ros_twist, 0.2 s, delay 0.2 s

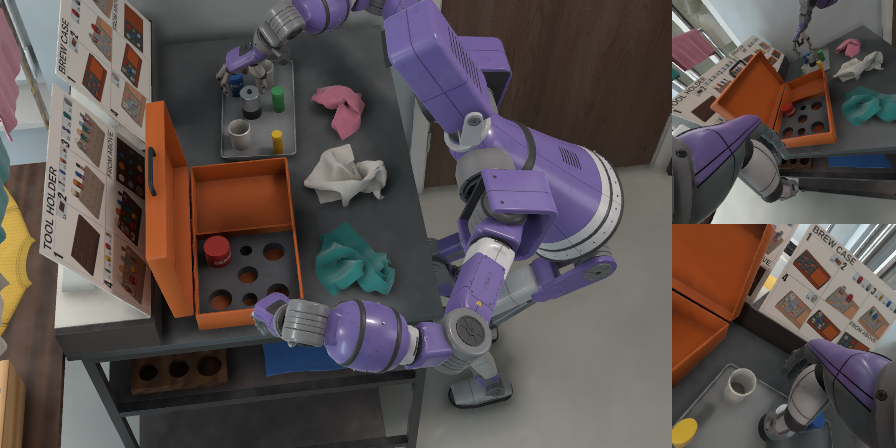R 571 -321 913, 1 0 -100, 99 -11 1, 60, tips 15 9 124, 23 84 126, 6 85 125, -10 40 66. L 538 374 982, 0 0 -100, -50 87 0, 32, tips 15 -23 124, 21 -70 126, 4 -70 125, -12 -70 122. Base. Camera 523 1233 2507, -6 -58 -81, -99 12 -2

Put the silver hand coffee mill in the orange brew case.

right_twist: {linear: {x: -0.015, y: -0.065, z: -0.103}, angular: {x: 0.02, y: -0.02, z: -0.07}}
right_gripper: {position: 0.060}
right_thumb: {thumb_x: 0.000, thumb_y: 0.000, thumb_z: 0.000}
right_index: {index_x: 0.000, index_y: 0.000, index_z: 0.000}
right_middle: {middle_x: 0.000, middle_y: 0.000, middle_z: 0.000}
right_ring: {ring_x: 0.000, ring_y: 0.000, ring_z: 0.000}
left_twist: {linear: {x: 0.000, y: 0.000, z: 0.000}, angular: {x: 0.00, y: 0.00, z: 0.00}}
left_gripper: {position: 0.031}
left_thumb: {thumb_x: 0.000, thumb_y: 0.000, thumb_z: 0.000}
left_index: {index_x: 0.000, index_y: 0.000, index_z: 0.000}
left_middle: {middle_x: 0.000, middle_y: 0.000, middle_z: 0.000}
left_ring: {ring_x: 0.000, ring_y: 0.000, ring_z: 0.000}
cmd_vel: {linear: {x: 0.000, y: 0.000}, angular: {z: 0.00}}
